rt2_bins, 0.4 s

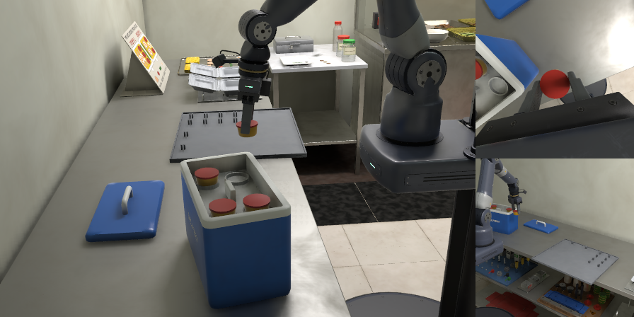R 478 74 224, 13 -2 -99, -17 -99 0, 49. Base. Camera 541 1224 629, -3 -92 -39, -100 5 -4

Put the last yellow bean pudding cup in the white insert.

0 144 203 136 127 124 168 146 128 128 128
